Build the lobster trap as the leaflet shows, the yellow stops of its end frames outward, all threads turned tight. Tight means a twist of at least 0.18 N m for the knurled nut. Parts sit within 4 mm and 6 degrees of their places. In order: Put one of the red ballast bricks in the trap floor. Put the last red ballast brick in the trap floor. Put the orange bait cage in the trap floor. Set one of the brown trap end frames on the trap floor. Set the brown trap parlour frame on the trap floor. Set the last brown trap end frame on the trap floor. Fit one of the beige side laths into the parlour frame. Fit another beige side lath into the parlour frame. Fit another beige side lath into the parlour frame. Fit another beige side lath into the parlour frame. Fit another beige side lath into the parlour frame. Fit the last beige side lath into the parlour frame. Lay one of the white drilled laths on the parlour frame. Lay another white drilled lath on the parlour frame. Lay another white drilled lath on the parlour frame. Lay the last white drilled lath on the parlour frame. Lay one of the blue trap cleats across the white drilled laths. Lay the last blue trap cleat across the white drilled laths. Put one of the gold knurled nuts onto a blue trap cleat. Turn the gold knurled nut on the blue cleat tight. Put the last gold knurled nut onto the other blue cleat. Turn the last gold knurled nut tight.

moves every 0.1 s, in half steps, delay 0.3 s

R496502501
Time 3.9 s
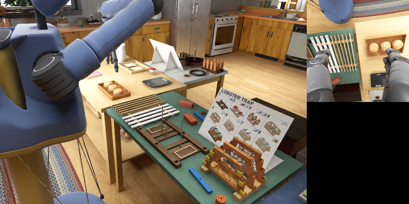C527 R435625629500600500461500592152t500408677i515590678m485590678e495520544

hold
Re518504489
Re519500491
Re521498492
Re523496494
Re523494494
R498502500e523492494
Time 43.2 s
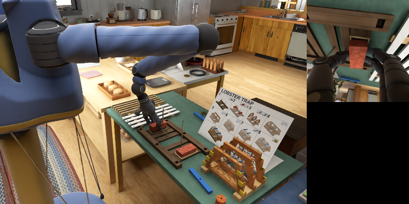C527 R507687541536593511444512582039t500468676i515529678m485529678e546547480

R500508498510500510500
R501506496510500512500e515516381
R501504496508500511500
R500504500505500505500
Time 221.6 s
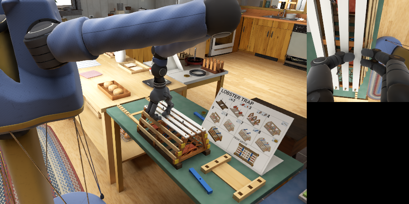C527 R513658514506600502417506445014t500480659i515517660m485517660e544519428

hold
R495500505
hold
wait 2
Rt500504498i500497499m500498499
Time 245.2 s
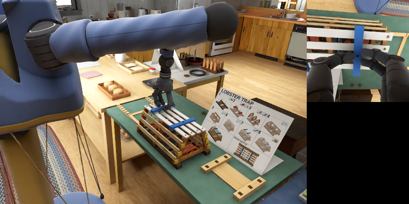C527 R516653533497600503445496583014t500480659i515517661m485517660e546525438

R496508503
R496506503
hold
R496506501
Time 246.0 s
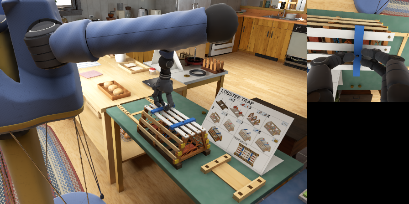C527 R516654533497600503445496583014t500480659i515517661m485517660e546527438

R494512503
hold
hold
Rt500504498i500497498m500497498
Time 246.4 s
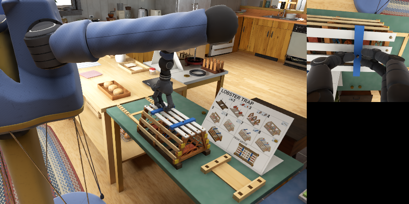C527 R516656533497600503445496583014t500480659i515517660m485517660e547528438

Rt500501500i500499500m500499500
Rt500498500i500502500m500502500
Rt500497500i500503500m500503500
Rt500497500i500504500m500504500
hold
Rt500499500
hold
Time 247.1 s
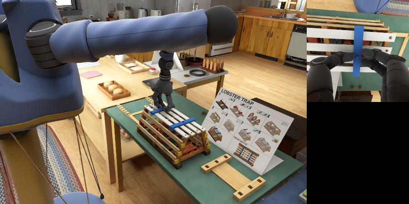C527 R516656533497600503445496583019t500478659i515519660m485519660e547528438

Rt500501500
Rt500501500
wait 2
R498480500
R501462504500498500500e494480477
R515466518500484500500
R530480533500472500500
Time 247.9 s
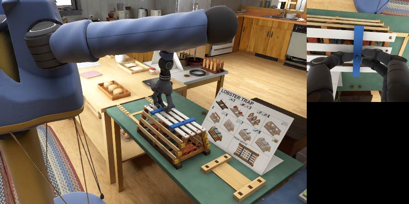C527 R516656533497600503445496583021t500478659i515521660m485521660e547528438

R537488536500472500500
R530492531500480500500
R515496518500490498500
R503498506500496498500
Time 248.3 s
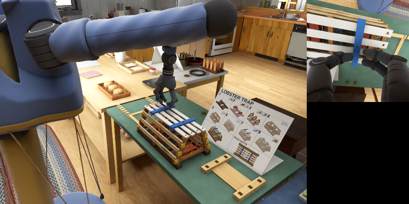C527 R521650538497600503434496575021t500478659i515521660m485521660e546523440

hold
hold
Rt500499500
Rt500492507i500508507m500508507
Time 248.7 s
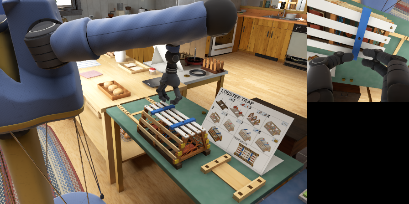C527 R524649540497600502429496570021t500478659i515521660m485521660e546522442

Rt500472518i500529518m500529518
Rt500450519i500547518m500547518
Rt500446510i500553510m500552510
Rt500465501i500535501m500535501
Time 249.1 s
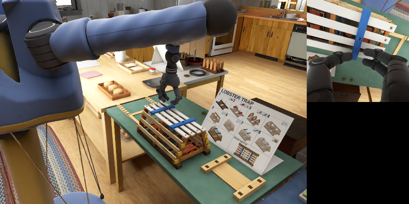C527 R524649540497600502429496570032t500472664i515526665m485526665e546522442

Rt500481497i500518498
Rt500491497i500510497m500511497
Rt500494498m500508498
Ri500504499m500505499
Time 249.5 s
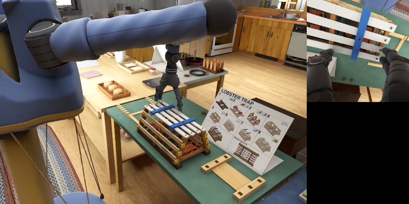C527 R524649540497600502429496570144t500415679i515582680m485582680e546522442

R499498504500496500500t500504500i500496500m500495500
R513496516500476500500t500513500i500488500m500487500
R530494529500452500500t500512500i500488500m500488500e499492514
R539492538500438500500t500510500i500489500m500489500
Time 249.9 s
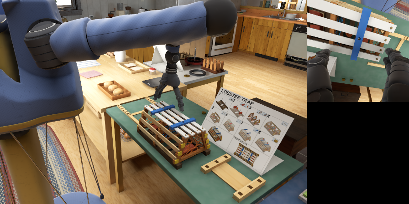C527 R524649540497600502429496570152t500408676i515590678m485590678e546522442

R542488541500432498500t500507500i500489500m500488500
R542488539500432498500t500506500i500489500m500488500
R542490539500432498500t500506500i500489500m500489500e497486531
R540490540502432500500t500507500i500489500m500488500e495484531
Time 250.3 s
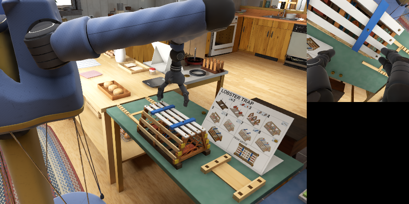C527 R530648545496600501411496546132t500422677i515576678m485576678e545519447

R542490541502432498500t500507500i500489500m500488500
R542496539500432498500t500508500i500489500m500488500
R540504540500432498500t500509500i500489500m500488500
R542522539502432498500t500509500i500488500m500488500e496506547
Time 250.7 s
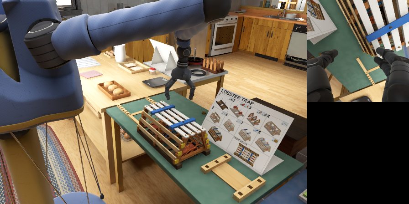C527 R541646554496600500400496491106t500431677i515560678m485559678e544514456

R542534539502432500500t500509500i500488500m500488500
R542540539502434500500t500509500i500488500m500488500
R542540539502436498500t500509500i500488500m500488500
R540540540502446498500t500511500i500494500m500495500
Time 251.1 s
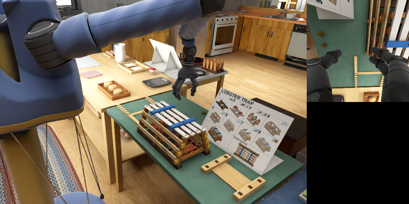C527 R550649563497600498417496444081t500442677i515546678m485544678e542511467

R542542539502458498500t500512500i500494500m500496500e502546546
R542542539500474498500t500512500i500496500m500498500e508568535
R541542537500486498500i500499500m500499500
R541542537t500503499i500496499m500496499
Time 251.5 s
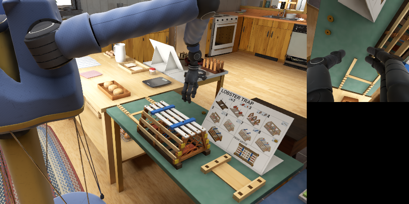C527 R560657571497600497448496415057t500454677i515535678m485533678e541514480

R540542540t500504500i500499500m500499500
R540540540502500498500t500504499i500497499m500498499
R540542540t500508498i500495499m500496499e499582539
R542540539t500502500i500501500m500501500e497586539
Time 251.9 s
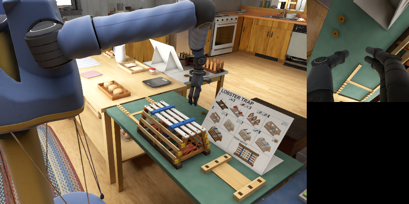C527 R570666579497600497457496410044t500464677i515531678m485530678e541524490

R541544537m500502501
R542540539i500503501
R540540540e477578565
R535536536e474586558
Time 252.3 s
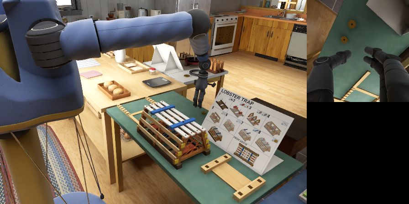C527 R579675587497600497457497410037t500469676i515529678m485529677e540536499

R530532529e473580556
R517520515e481556542
Re487532521
hold
